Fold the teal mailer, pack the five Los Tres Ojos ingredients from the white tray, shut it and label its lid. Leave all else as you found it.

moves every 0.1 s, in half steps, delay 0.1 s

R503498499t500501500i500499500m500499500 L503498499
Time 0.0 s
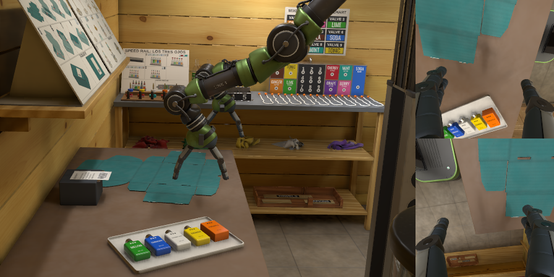C515 R517630743500600500400500503126t500425646i512574647m488574647e577544721 L495630622500600500600500497126t500575645i512426647m488426647e552530610

R499496497499498502500t500509500i500491500m500491500 L501496498501502503500
R495490496495496507500t500512500i500488500m500488500 L495494496506504507500
R487482495491490514500t500511499i500489499m500489499 L489490494510510512500
R479472494488486521500t500510499i500490499m500490499 L483484489516516519500
R473462492483480528500t500511500i500489500m500489500 L477476487520520527500
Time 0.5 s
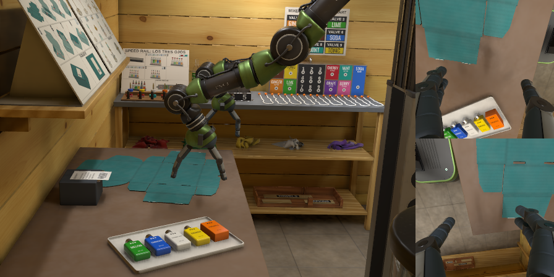C515 R515628743496600497400496500105t500438646i512560647m488560647e579544721 L494629621496600504600504494126t500575645i512426647m488426647e554532609

R471456491482478532500t500512500i500488500m500488500 L478468483523524530500
R469448491481474534500t500512500i500488500m500488500 L483460483522526532500
R474444490483472534500t500512500i500488500m500488500 L488452481520528533500
R476438489485472535500t500512500i500488500m500488500 L496446482517530534500
R483434489489470534500t500512500i500488500m500488500 L504438478517530534500
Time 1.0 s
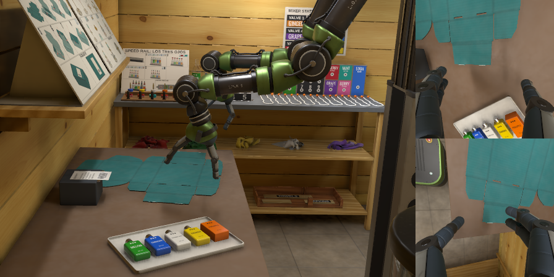C515 R508618741475595481405472485069t500456645i512543647m488543647e586547720 L489622618477595521594528478126t500575645i512426647m488426647e568541603

R485430490491470535500t500512500i500488500m500488500 L513430477515530535500
R489428489491468535500t500505500i500497500m500497500 L522424476511530534500
R493424489493468536500t500516496i500488498m500488498 L532418476508532535500
R498422489496466535500t500503500i500498500m500498500 L539412476506532534500
R504422489498466533500t500513497i500489498m500489498 L546408479503532533500
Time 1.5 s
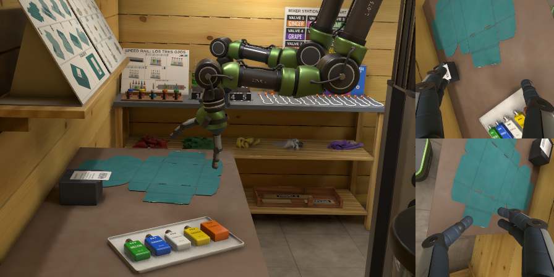C515 R505603738458585467421448467037t500474644i512528646m488528646e594550718 L492606614461584537576552462126t500575645i512426647m488426647e585549600

R507422488501468532500t500496502i500501501m500501501 L551408478501530532500
R508434490500474528500 L547420483500526528500
R507448492501480522500 L537438486501520522500
R507468494501486513500 L524460492500512513500
Rt500499500 L512480496500506506500
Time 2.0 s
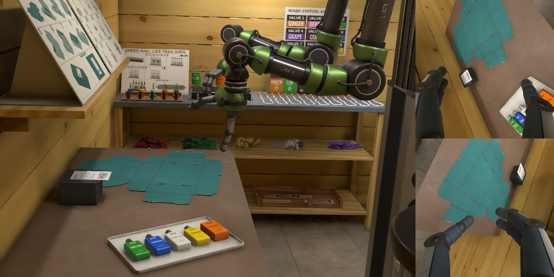C515 R506589736449575458441434453039t500472646i512527647m488527647e601551716 L501589611452575546556566450126t500575645i512426647m488426647e602552599

R501494498
hold
hold
hold
hold
hold
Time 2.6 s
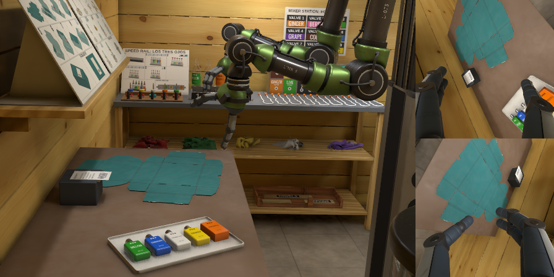C515 R505588736449575457443433452040t500471646i512528647m488528647e601551716 L502588610452574546554567449126t500575645i512426647m488426647e604552599

R504498500 L504498500
hold
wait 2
B500499500
R503498499 B500492501
L503498499 B499480504
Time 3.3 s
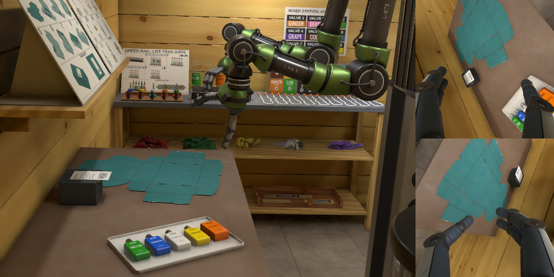C515 R506588736449575457443433452040t500471646i512528647m488528647e602551716 L502588610452574546554567449126t500575645i512426647m488426647e604552599

B498467507
R504502512497500501500 B498456508
B498449509
B498445510
B498446510
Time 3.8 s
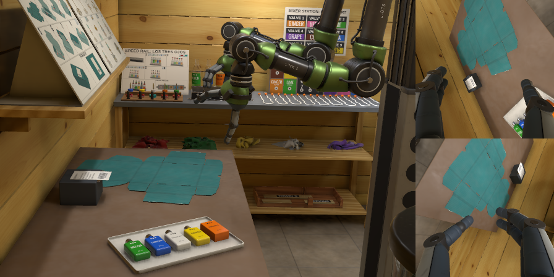C515 R505588751450574456445433450040t500471646i512528647m488528647e601551734 L504587626451574545555567450126t500575645i512426647m488426647e607552617

B498450509
R501496492 B498458508
B499468506
B499481504
hold
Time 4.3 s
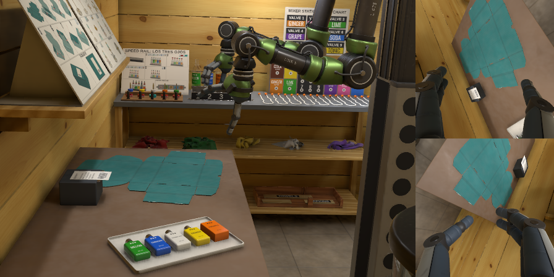C515 R504588773451574454446433449040t500471646i512528647m488528647e601551758 L507587648449575543557567452126t500575645i512426647m488426647e609552641

hold
B500500500
R503502499 L503504499
R502514507e497512501 L502510505e498514499
R502528507e497528501 L502524507e498528499
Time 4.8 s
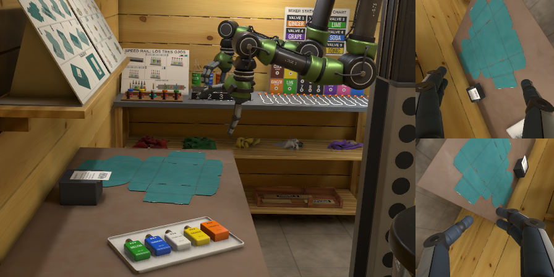C515 R504587773452574454446433448040t500471646i512528647m488528647e601551760 L507588647449574544557567452126t500575645i512426647m488426647e610552643

R503540503e497544501 L503538503e498544499
R503552499e498550499 L502552501e498552499
R501562496e500554500 L501564496e500554500
R501564496e500554500 L501566496e500554500
R503560499e500554500 L503560497e500554500
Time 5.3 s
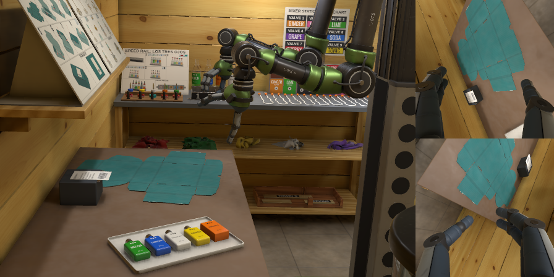C515 R504597774451574454446433449040t500471646i512528647m488528647e601560760 L507597649449574543557567452126t500575645i512426647m488426647e610560643

R503554499e500554500 L503554499e500554500
R504550501e497554501 L502550501e498554499
R502550501e497554501 L502550501e498554499
R502552501e497554501 L502552501e498554499
R501552498e497554501 L502552501e498554499
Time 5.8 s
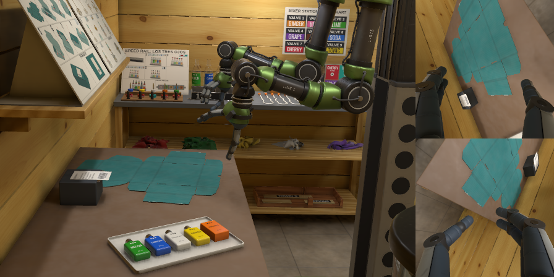C515 R504609774451574454446433449040t500471646i512528647m488528647e601571760 L507609648449574543557567452126t500575645i512426647m488426647e610572643

R503552499e497554501 L503552499e498554499
R503554499e498554499 L503554499e498554499
R503552499e498554499 L503552499e498554499
R502554501e498554499 L502554501e498554499
R502552501e497554501 L502552501e498554499
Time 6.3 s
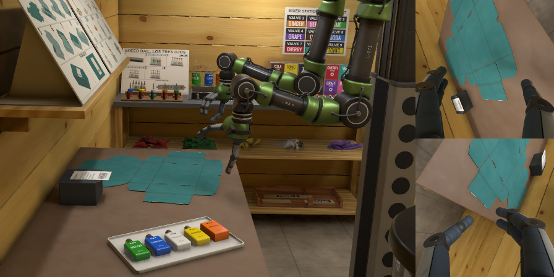C515 R504621774452574454446433449040t500471646i512528647m488528647e601582760 L507620648449574543557567452126t500575645i512426647m488426647e610583643

R502552501e497554501 L500552500e498554499
R503546499e497554501 L501546498e496554499
R503536499e496552500 L501536498e496552500
R503522499e497536501 L503524499e496536499
hold
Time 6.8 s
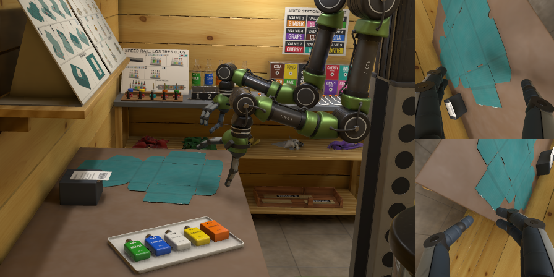C515 R504631774452574454446433449040t500471646i512528647m488528647e601594760 L507631648449574543557567452126t500575645i512426647m488426647e610595643

hold
hold
R491502490500502500500 L487500501
R477502481499504502500 L468498501501498503500
R456504464499506504500 L435494502501496503500
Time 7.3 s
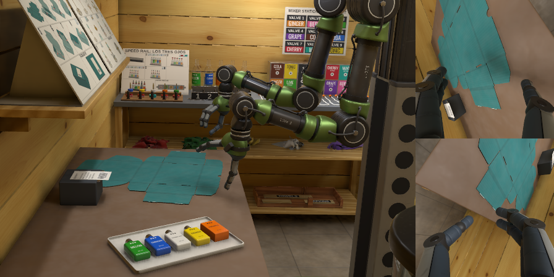C515 R503632773451574454446433449040t500471646i512528647m488528647e600596760 L506632648449574543557567452126t500575645i512426647m488426647e609597643

R440506450497510503500 L409494502503494503500
R425508438496512505500 L385490504502494505500
R417508431496514505500 L376490505504494506500
R416508428496514505500 L372490506504492506500
R416508428496514505500 L372490506504492506500
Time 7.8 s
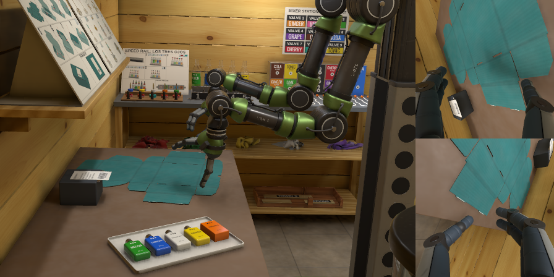C515 R488634762446572457444430455040t500471646i512528647m488528647e594595759 L485631649445572543557570456126t500575645i512426647m488426647e593594641

R416508428495514507500 L372488506504492506500
R414508427495514507500 L372488506504492506500
R418506429495514507500 L375488504502492505500
R423506433496514505500 L383490503502492505500
R439504447 L408490502502494505500
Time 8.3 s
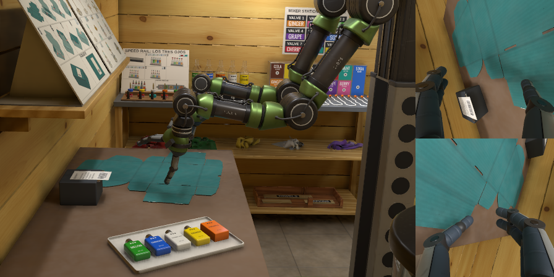C515 R470636746439568460443427463040t500471646i512528647m488528647e582591757 L457629650441569542557573461126t500575645i512426647m488426647e569584640

R456502462499508504500 L435492502
R478500479 L465494502
hold
R499498497
hold
